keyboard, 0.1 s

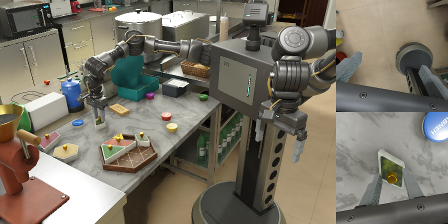R -367 737 1295, 0 100 0, -81 0 58, 40. L 288 476 655, 0 100 0, -55 0 84, 110. Base. Camera 789, -1 48 88, 100 2 0

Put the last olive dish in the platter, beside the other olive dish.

-
